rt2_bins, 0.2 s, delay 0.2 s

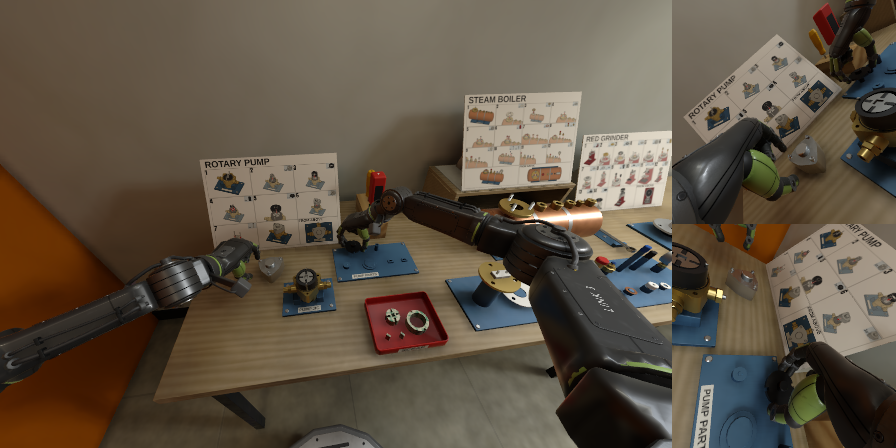R 598 -134 42, 0 0 -100, 58 81 0, 48, tips 15 14 124, 24 77 125, 6 77 125, -10 40 66, -21 39 60. L 515 154 88, 32 -12 -94, -88 33 -34, 23, tips 14 -20 125, 15 -74 125, 7 -44 74, -10 -40 66, -21 -39 60. Base. Head -8 40. Camera 107 -11 557, 76 -11 -65, -14 -99 0

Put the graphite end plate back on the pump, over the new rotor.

0 128 128 128 128 128 128 173 128 129 128 128 126 128 128 126 129 128 128 126 128 128 127 128 128 128 128 128 128 193 128 128 128 128 128 128 128 128 128 128 128 128 128 128 128 128 128 128 128 128
